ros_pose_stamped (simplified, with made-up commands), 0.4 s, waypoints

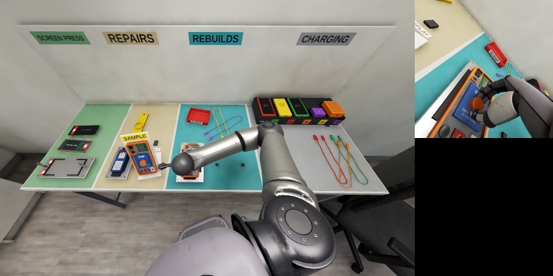R 410 -53 44, 2 1 -100, 86 -51 1, 19, tips 13 21 104, 21 53 105, 5 53 105, -9 36 47. Base. Head -21 55. Camera 118 -27 627, 54 -20 -82, -35 -94 0
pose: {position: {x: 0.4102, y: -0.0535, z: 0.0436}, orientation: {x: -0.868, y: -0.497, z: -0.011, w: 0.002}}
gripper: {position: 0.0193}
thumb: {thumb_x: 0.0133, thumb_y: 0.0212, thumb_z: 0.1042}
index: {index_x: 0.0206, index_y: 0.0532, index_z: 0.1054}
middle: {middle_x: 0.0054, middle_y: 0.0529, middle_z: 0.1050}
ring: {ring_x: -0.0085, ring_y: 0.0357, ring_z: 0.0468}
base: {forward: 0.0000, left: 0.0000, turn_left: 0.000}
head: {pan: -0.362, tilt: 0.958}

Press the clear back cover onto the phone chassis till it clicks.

pose: {position: {x: 0.4113, y: -0.0536, z: 0.0352}, orientation: {x: -0.867, y: -0.498, z: -0.011, w: 0.002}}
gripper: {position: 0.0047}
thumb: {thumb_x: 0.0141, thumb_y: 0.0330, thumb_z: 0.1014}
index: {index_x: 0.0186, index_y: 0.0465, index_z: 0.1035}
middle: {middle_x: 0.0051, middle_y: 0.0460, middle_z: 0.1023}
ring: {ring_x: -0.0085, ring_y: 0.0358, ring_z: 0.0468}
base: {forward: 0.0000, left: 0.0001, turn_left: 0.000}
